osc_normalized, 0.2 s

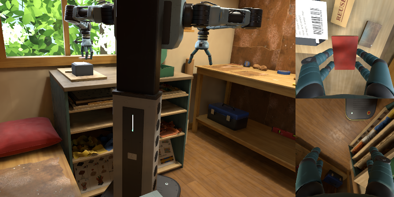R 400 -227 1001, -1 0 -100, 0 100 0, 112, tips 19 -66 131, 19 66 131, -19 66 131, -19 -66 131. L 413 608 971, 0 0 -100, 58 81 0, 50, tips 19 33 131, 19 -33 131, -19 -33 131, -19 33 131. Base. Camera -1044 -346 1180, 91 29 -29, 31 -95 4

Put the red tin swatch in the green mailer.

[0.000, 0.000, 0.000, 0.000, 0.000, 0.000, -1.00, 0.000, 0.000, 0.000, 0.000, 0.000, 0.000, 0.000, 0.000, 0.000, 0.000, 0.000, 0.000, 0.000, 0.000, 0.000, 0.000, 0.000, 0.000, 0.38, 0.000, 0.000, 0.000, 0.000, 0.000, 0.000, 0.000, 0.000, 0.000, 0.000, 0.000, 0.000, 0.000, 0.000, 0.000]
